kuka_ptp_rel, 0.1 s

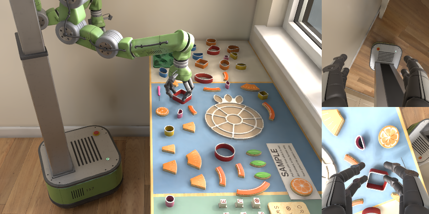R joints 39 -15 77 43 130 135 -39, 412 -465 60, 1 1 -100, -63 78 1, 42, tips 18 -31 146, 18 27 147, -18 27 147, -18 -27 147. L joints -4 -67 63 118 120 148 -139, 244 183 68, 1 0 -100, 11 -99 0, 126, tips 18 74 147, 18 -74 147, -18 -74 147, -18 74 147. Torso joints 682. Base. Camera -145 -1445 825, 35 72 -60, 91 -42 2

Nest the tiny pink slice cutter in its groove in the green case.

R: PTP_REL {A1 1.76, A2 2.33, A3 -1.56, A4 -1.85, A5 1.26, A6 -1.71, A7 -3.64}
R: GRIP(37.5)
R: SET_thumb({thumb_x 0.0, thumb_y 4.9, thumb_z -0.5})
R: SET_index({index_x 0.0, index_y -6.2, index_z -1.6})
R: SET_middle({middle_x 0.0, middle_y -6.2, middle_z -1.6})
R: SET_ring({ring_x 0.0, ring_y 6.2, ring_z -1.6})
L: PTP_REL {A1 0.02, A2 0.13, A3 -0.25, A4 -0.04, A5 0.29, A6 -0.36, A7 0.27}
SET_torso({t1 1.2})
